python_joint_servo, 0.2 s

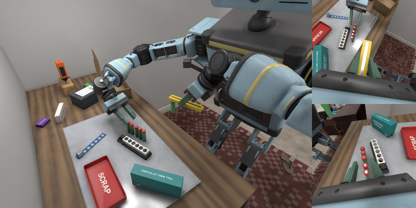R joints 94 55 -82 76 -43 79 -97, 504 -259 100, -23 79 -57, 96 29 1, 37. L joints 121 22 -85 127 -101 63 36, 360 -68 241, 17 -55 -82, -96 -28 -1, 24. Torso joints 425. Base. Camera 736 298 591, -46 -68 -57, -81 58 -3
right.servo_j([1.634, 0.952, -1.424, 1.326, -0.751, 1.385, -1.697])
right.gripper.move(0.037)
left.servo_j([2.114, 0.390, -1.492, 2.216, -1.767, 1.092, 0.629])
left.gripper.move(0.024)
torso.move(0.425)
base.move(0.000, 0.000, 0.000)

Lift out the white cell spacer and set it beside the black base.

right.servo_j([1.725, 0.930, -1.476, 1.437, -0.927, 1.307, -1.527])
right.gripper.move(0.042)
left.servo_j([2.114, 0.393, -1.491, 2.218, -1.767, 1.091, 0.629])
left.gripper.move(0.015)
